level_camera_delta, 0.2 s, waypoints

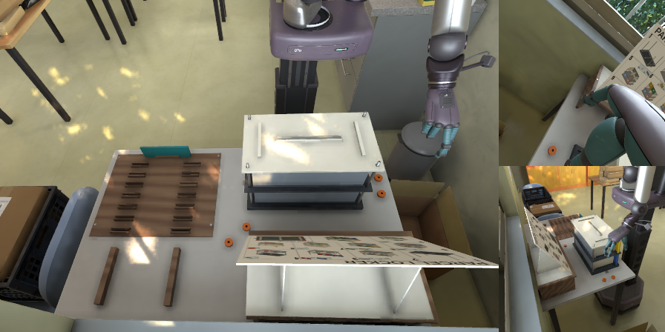R 466 630 520, 3 100 0, 0 0 -100, 96, tips 15 -12 123, 23 102 126, 6 106 125, -10 40 66, -21 39 59. Base. Camera 917, -5 82 57, 100 6 0

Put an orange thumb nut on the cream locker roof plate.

R507537498500499502500t501500500i500504498m501500500r500500499l500500499 B500500500
